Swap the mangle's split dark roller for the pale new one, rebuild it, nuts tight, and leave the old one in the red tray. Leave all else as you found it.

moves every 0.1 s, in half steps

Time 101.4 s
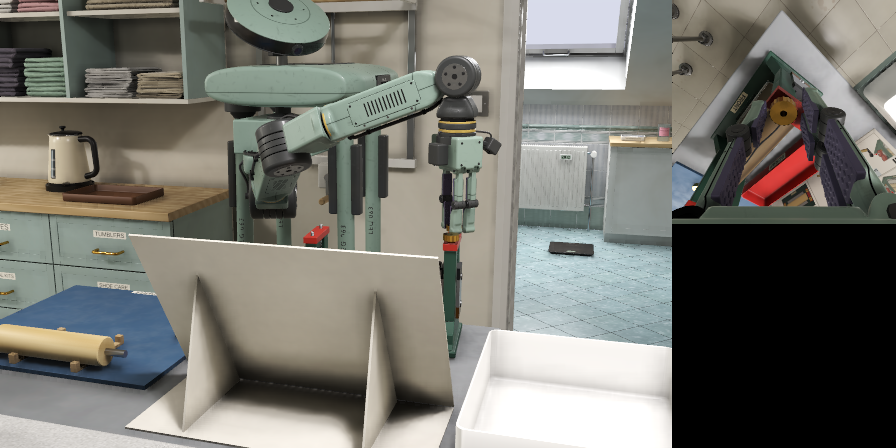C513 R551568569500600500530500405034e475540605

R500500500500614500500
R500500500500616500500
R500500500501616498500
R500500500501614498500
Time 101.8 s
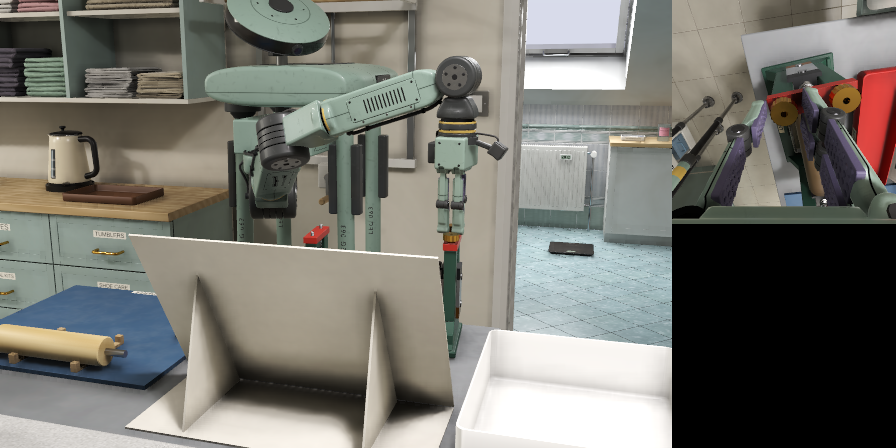C513 R551568569500600500446500416034e474537606

R498500499500612500500
R500500500500616500500
R500500500500614500500
R500498500500614500500
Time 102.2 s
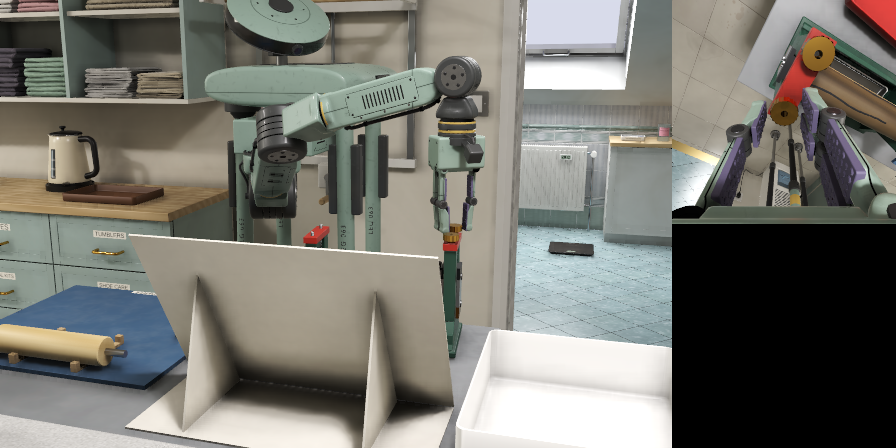C513 R551568569500600500403500477034e474534608

R500500500500612500500
R500500500500614500500e501504498
R500500500500612500500
R500500500500614500500e499498502
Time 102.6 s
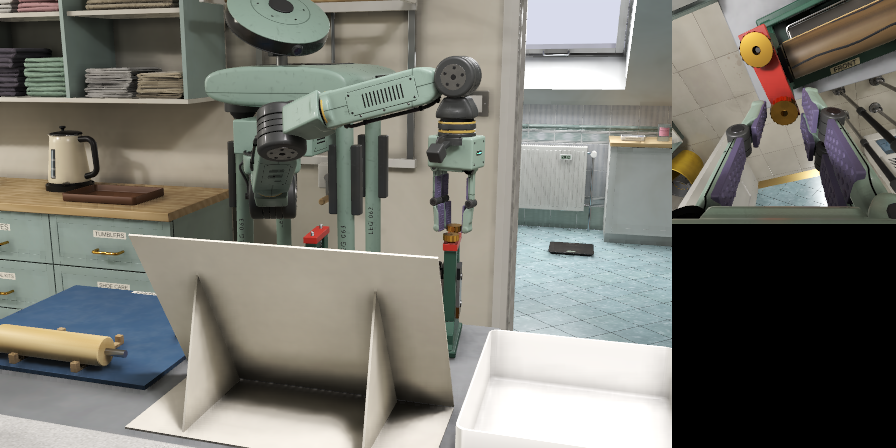C513 R551568568500600500426500568034e474533609

R500498500500610500489e501502498
R500500500500574500500
R500502500500530500500
hold
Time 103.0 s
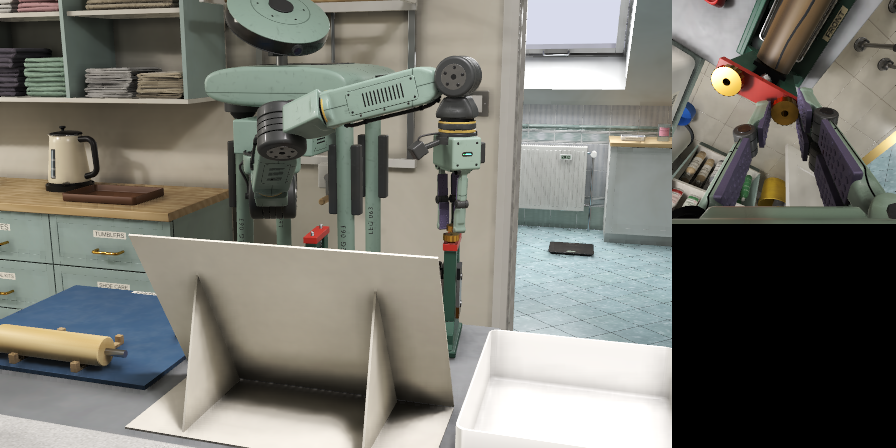C513 R551568568500600500473500596025e474533609

R500500500500496500500
R500500500500460500497
R500500500500416500500
R500500500500390500500
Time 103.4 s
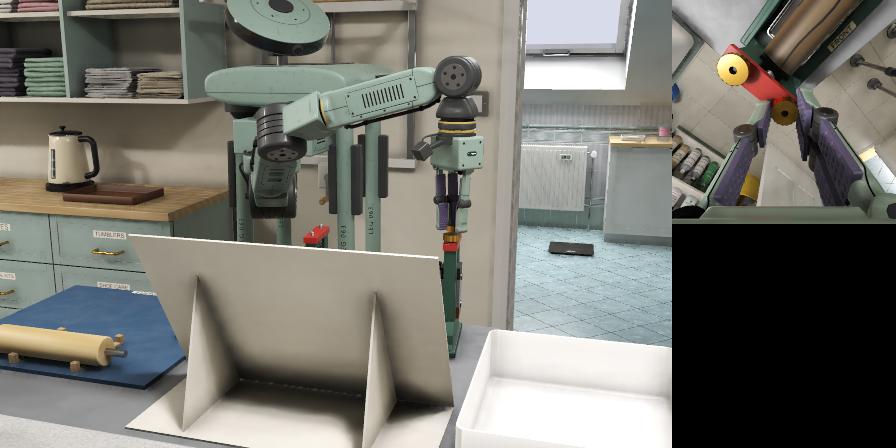C513 R551568568500600500445500583025e474534608

R499500502500384500500
R499500502500386500500
R500500500500386500500
R500500500500384500500
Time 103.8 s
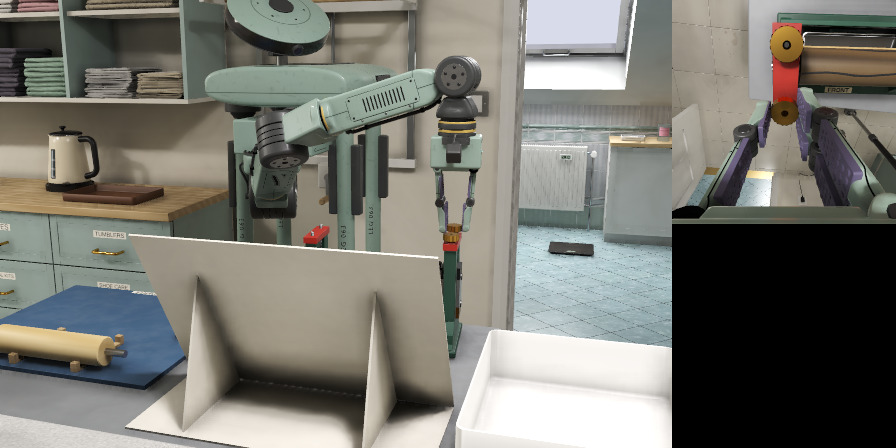C513 R551568569500600500401500511025e474537606

R500500500500384500500
R500500500500384500500
R498500499500386500500
R498500499500388500500
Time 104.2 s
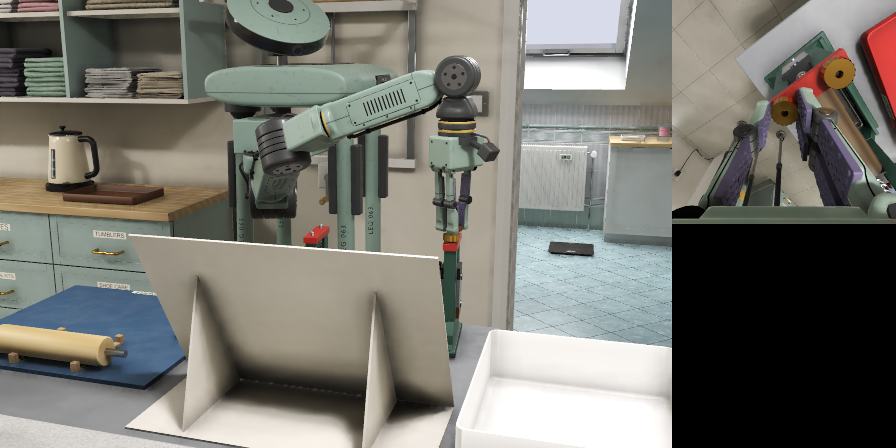C513 R551568569500600500421500439025e475540605

R498500499500386500500
R500500500500384500500
R501500498500384500500
R501500498498386499500
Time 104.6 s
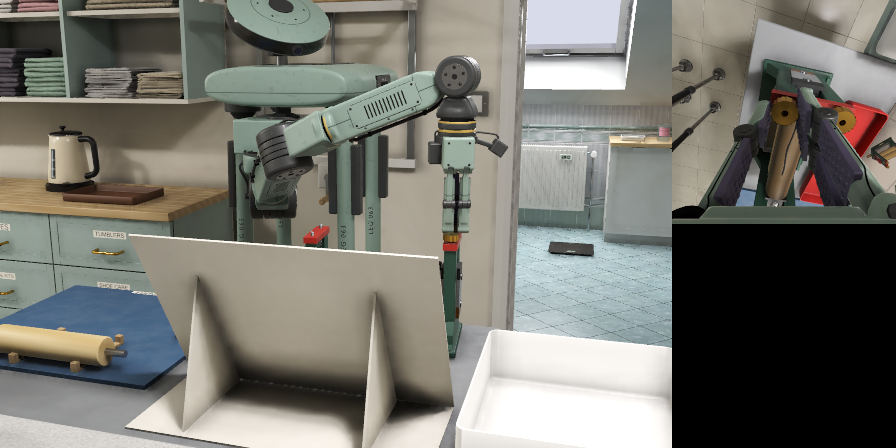C513 R551568569500600500507500400025e476542604

R501500498498386499500
R501500498500388500500
R501500498500388500500
R501500498500386500500e499496502
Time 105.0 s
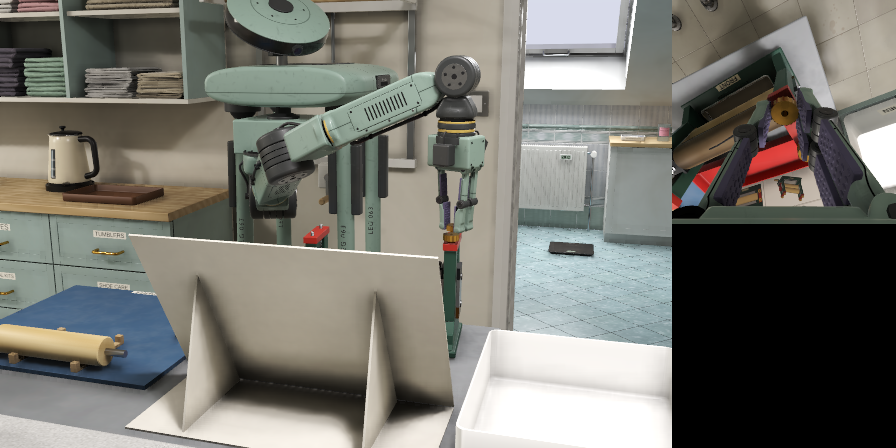C513 R551568569500600500580500440025e476544603

R501500498498384499500
R501500498498384499500
R503500499500386500500
R503500499500384500500
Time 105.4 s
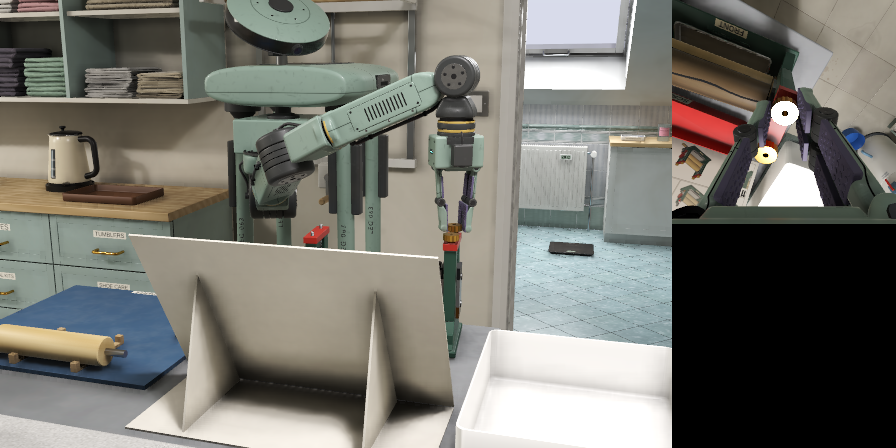C513 R551568569500600500597500523025e476544603

R503500499500388500500
R502500501500426500500
R502500501500470500500
hold
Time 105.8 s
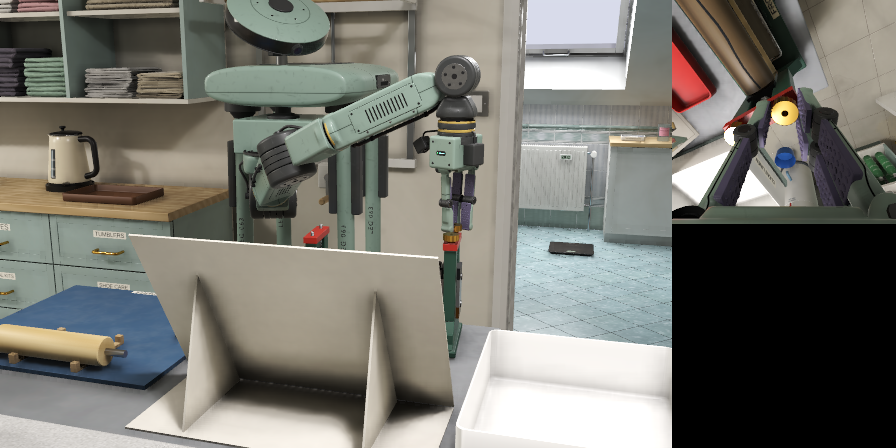C513 R551568568500600500570500571025e477545603

hold
R502500501500500500509
hold
hold
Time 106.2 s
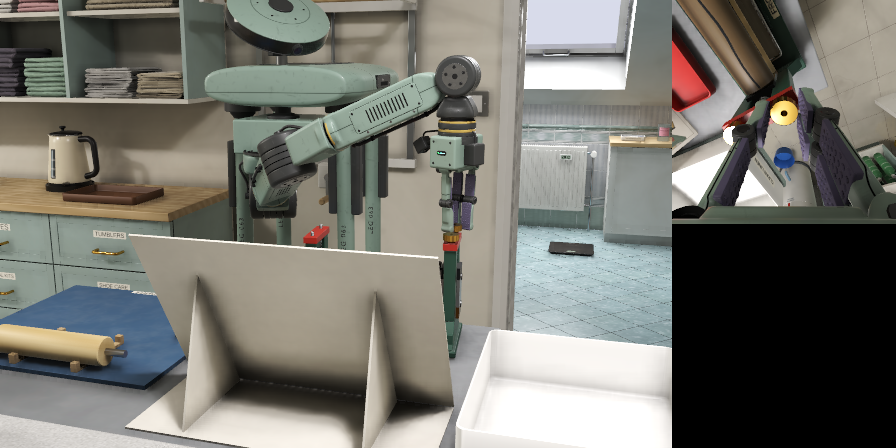C513 R551568569500600500570500572027e477545603

hold
R498500499500504500500
R498500499500540500500
R500500500500586500500
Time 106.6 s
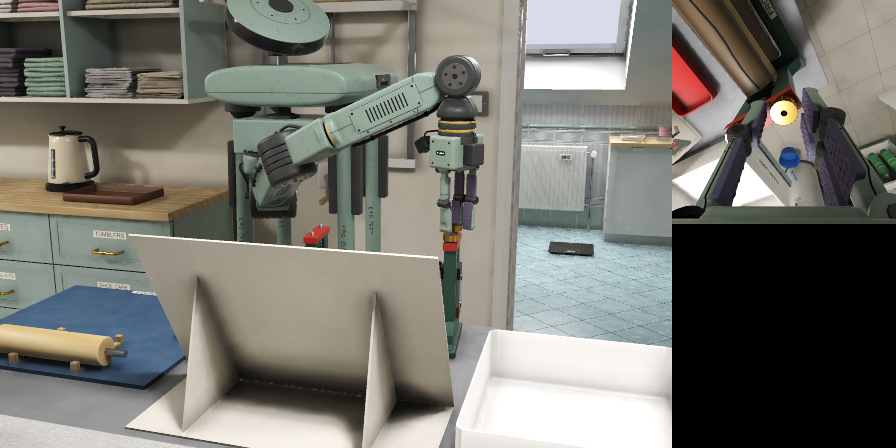C513 R551568569500600500578500562034e477545603

R500500500500608500500
R500500500500614500500
R500498500500614500500
R500498500500614500500
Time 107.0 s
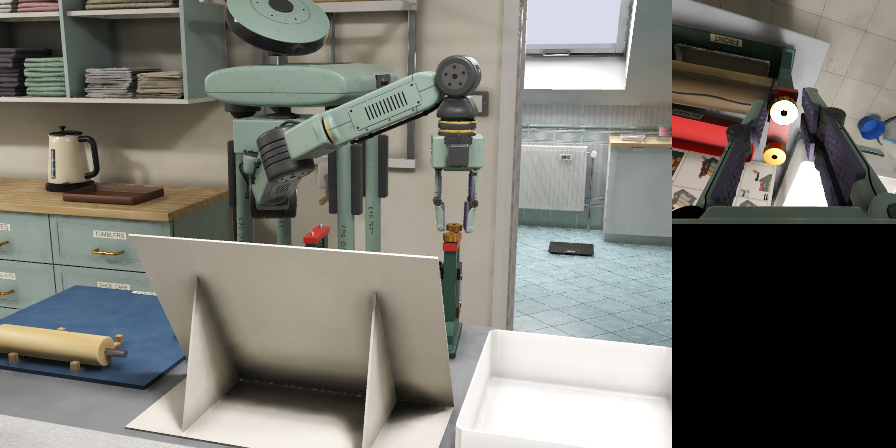C513 R551568568500600500598500483034e476543604

R500500500500614500500
R500500500500614500500
R502500501498612499500
R500500500498612499500
